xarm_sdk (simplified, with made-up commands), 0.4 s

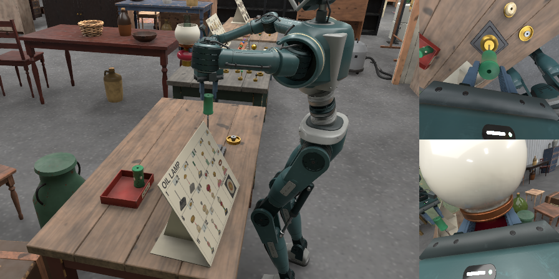R 657 -81 401, 27 96 -1, 96 -27 1, 53. L 398 179 292, 0 0 -100, -65 -76 0, 42. Base. Camera -212 1355 805, 40 -78 -48, -89 -46 1
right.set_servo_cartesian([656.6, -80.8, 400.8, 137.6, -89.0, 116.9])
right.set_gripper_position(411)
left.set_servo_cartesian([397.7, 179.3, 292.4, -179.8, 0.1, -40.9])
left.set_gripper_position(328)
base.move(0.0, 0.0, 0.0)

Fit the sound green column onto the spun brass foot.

right.set_servo_cartesian([656.1, -80.7, 402.7, 128.8, -89.1, 125.7])
right.set_gripper_position(386)
left.set_servo_cartesian([397.4, 179.7, 277.9, -179.7, 0.1, -40.9])
left.set_gripper_position(283)
